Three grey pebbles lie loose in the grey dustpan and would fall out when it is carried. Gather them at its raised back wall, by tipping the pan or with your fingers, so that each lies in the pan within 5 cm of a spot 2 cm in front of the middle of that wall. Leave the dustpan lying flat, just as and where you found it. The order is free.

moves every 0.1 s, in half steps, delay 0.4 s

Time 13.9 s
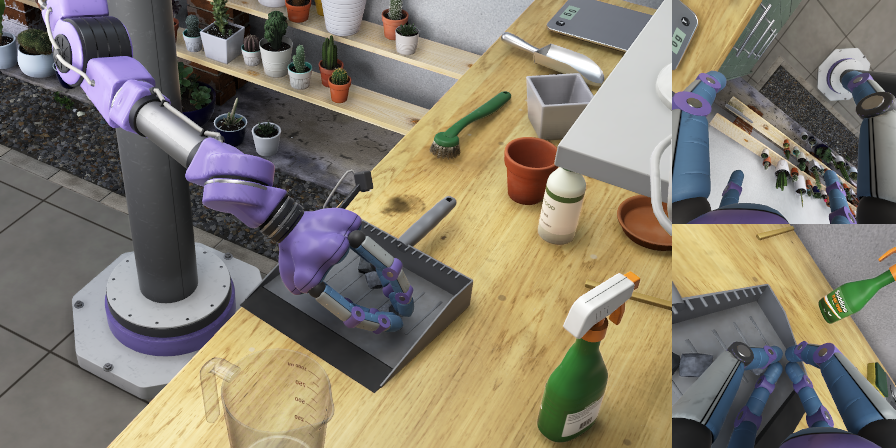C540 R524730485577557471465500406013t500484679i516500678m500516679r483500679 L553682730500600500443500418195t500610679i610500679m500390679r390500679

R499484496
R497466489
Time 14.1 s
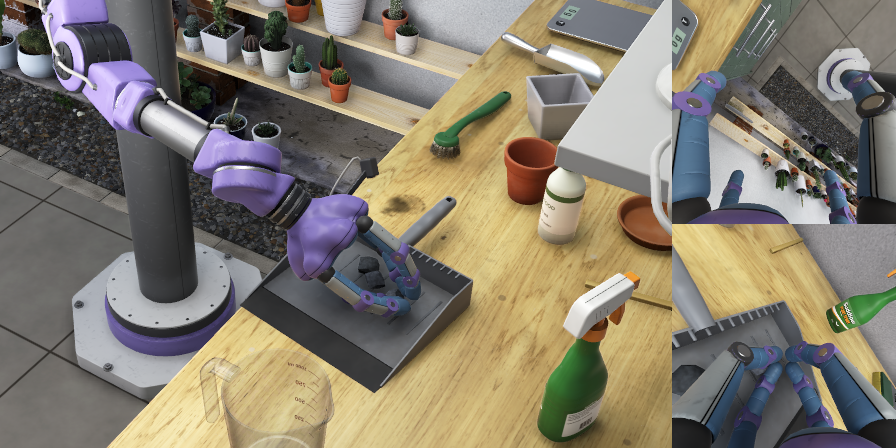C540 R527730493578556473468500405013t500484679i516500678m500516679r483500679 L553682730500600500443500418195t500610679i610500679m500390679r390500679

R497454491
R497454495
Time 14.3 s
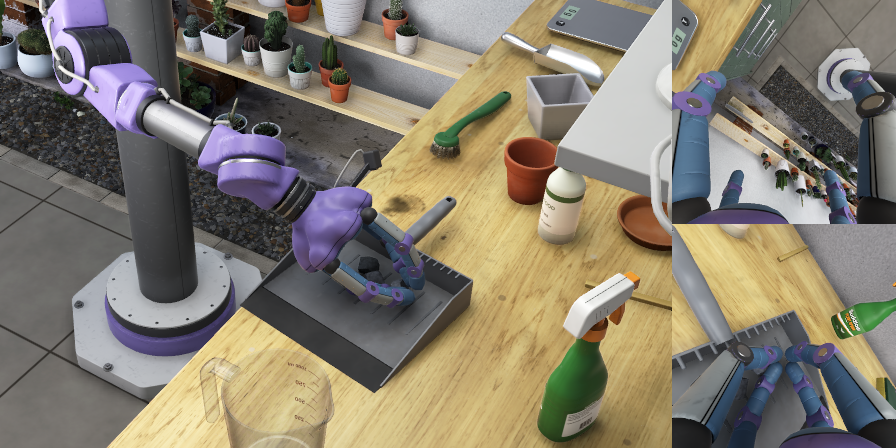C540 R528730497579556475470500405013t500484679i516500678m500516679r483500679 L553682730500600500443500418195t500610679i610500679m500390679r390500679

R499468498
R501484498
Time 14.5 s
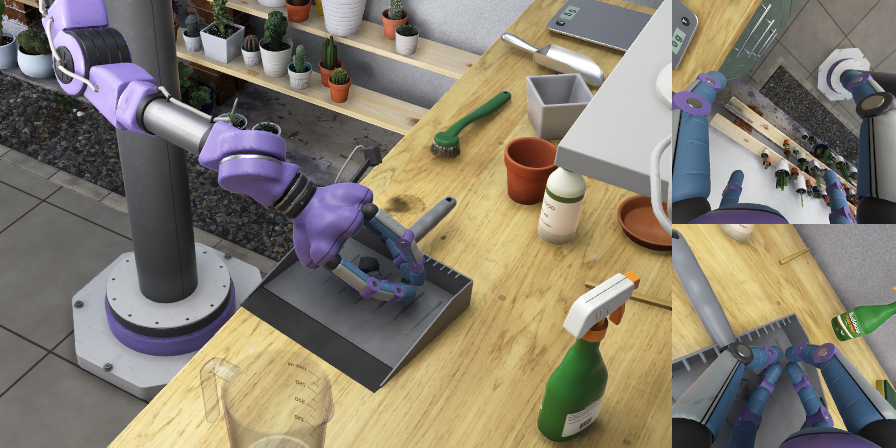C540 R528729497579556475470500405013t500484679i516500678m500516679r483500679 L553682730500600500443500418195t500610679i610500679m500390679r390500679

R500494500
R500500500
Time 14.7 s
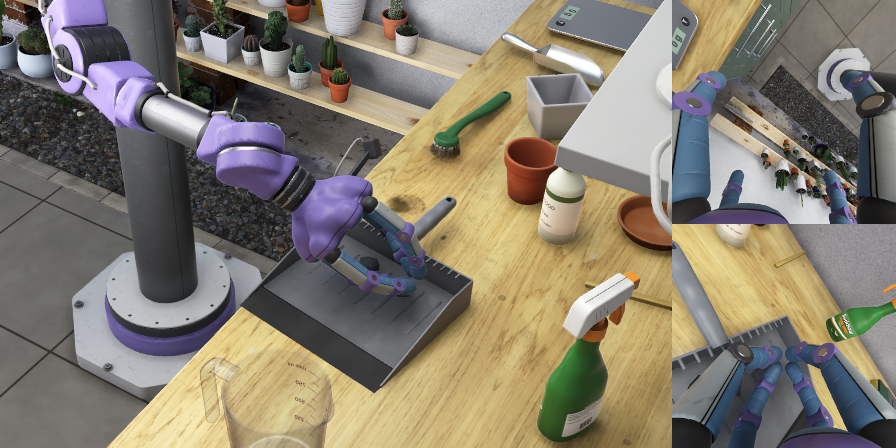C540 R528724496579556475470500404013t500484679i516500678m500516679r483500679 L553682730500600500443500418195t500610679i610500679m500390679r390500679

hold
R500496500t500494500i507500500m500506500r494500500
